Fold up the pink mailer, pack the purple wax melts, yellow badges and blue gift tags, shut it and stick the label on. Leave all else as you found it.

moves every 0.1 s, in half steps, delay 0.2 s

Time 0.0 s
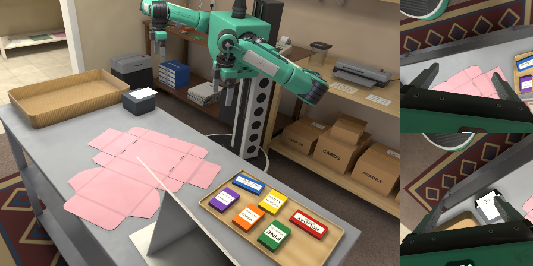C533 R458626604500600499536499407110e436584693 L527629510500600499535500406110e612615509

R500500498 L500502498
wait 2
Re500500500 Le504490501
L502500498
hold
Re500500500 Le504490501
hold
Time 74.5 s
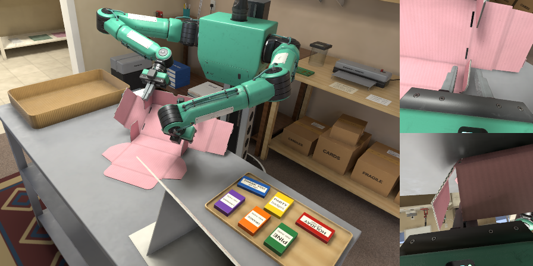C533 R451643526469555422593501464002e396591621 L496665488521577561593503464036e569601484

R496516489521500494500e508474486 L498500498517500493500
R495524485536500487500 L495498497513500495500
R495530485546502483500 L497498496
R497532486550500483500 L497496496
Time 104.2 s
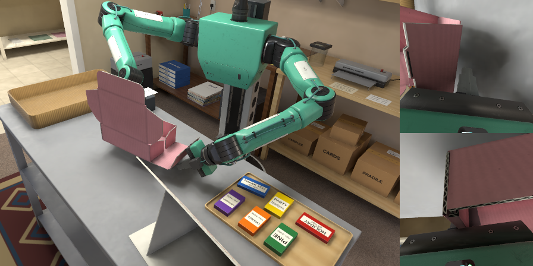C533 R426660489471583452586501449009e408579594 L491670454431564533555577467000e608614479

R500534498 L496502501500500498500
R500554500 L494518501499500496500
R498566498e503524483 L489526504
R498566498e505526481 L485522507
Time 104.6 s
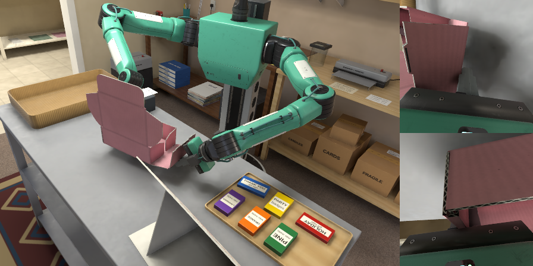C533 R426666489472583452586500449009e407583593 L490670455431565533556576467000e606613479

R500542498 L481502510498500498500
R500518500 L478482512497498496500
L471472518
L465478519e477478498
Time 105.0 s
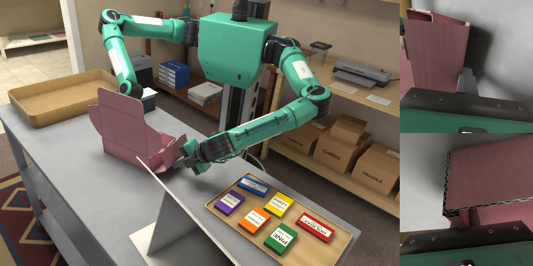C533 R426675489472583452586500449009e408586591 L487671457432566532557575466000e604614479

L463484519
L472490513498500500518
L512500490491490506500
L551504466484478511540
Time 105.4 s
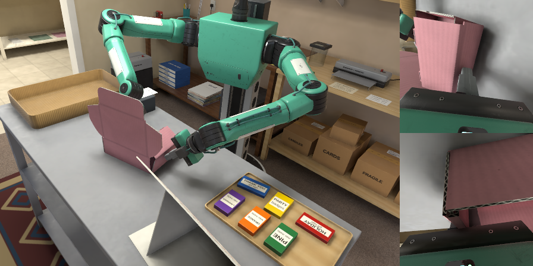C533 R426675490472583452586500449009e408586591 L480666461433567531558574466000e600609478

L560496462480472514526e588474504
L542486472480474512500
L518490487489484508500
L505500495
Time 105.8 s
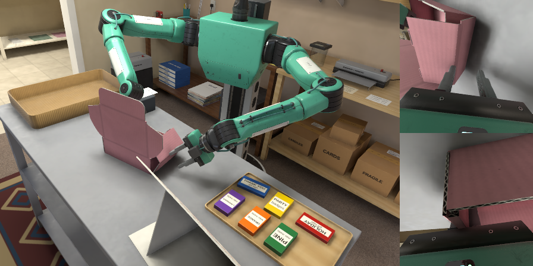C533 R426675489472583452586500449009e408586590 L489665456424564511557574466044e612606479

L499504496500500500500
hold
hold
L478502500500500500508
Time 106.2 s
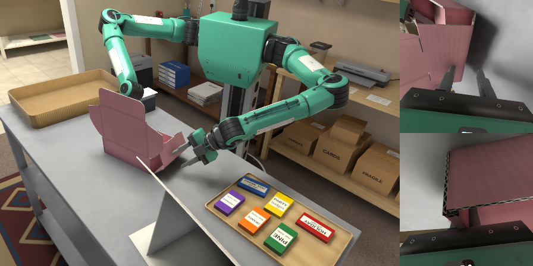C533 R426675490472583453586500449009e408586590 L491664455422562506557575466044e617603479

L458500504
L447500512
L451502519500500498497
L461496519
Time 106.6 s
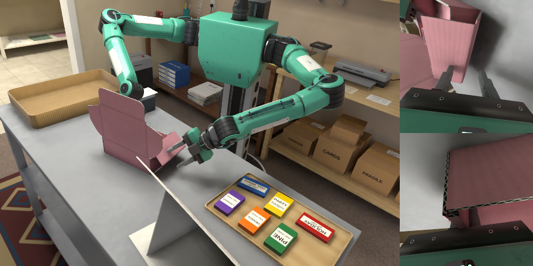C533 R426675489471583453586500448009e408586590 L484663456422562506557575466052e611603479

L468490514500500500497
L473490509e478484500
L475494509e476480500
L475496509495494497500e474460503
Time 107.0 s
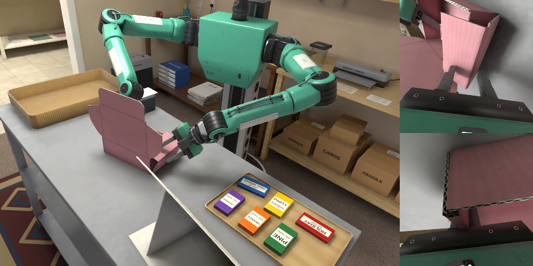C533 R426675490471583453586500449009e408586590 L476661460422562506557575465046e604600478

L475500509487490494500
L481506508474490478500e428390519
L489512504462490460504e397366537
L490516500454492452500e389388547
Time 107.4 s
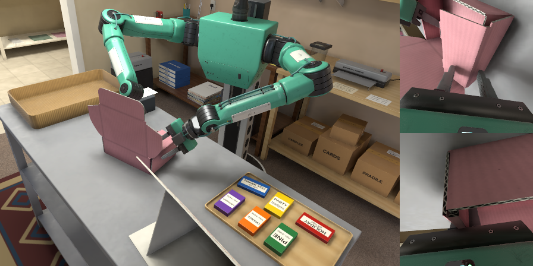C533 R426675489471583453586501449009e408586590 L472661462427568496564566461046e594586480

L491516498454492452500e403442538
L495512495470494469500e441480521
L499506494488498488500e479496508
hold
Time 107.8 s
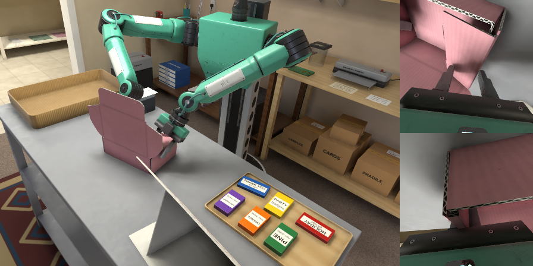C533 R425675490472583453586500449009e408586590 L470663463450582472581533451050e578571487

hold
hold
hold
L499518504483498485505e474510505
L499530508466496470504e452526507
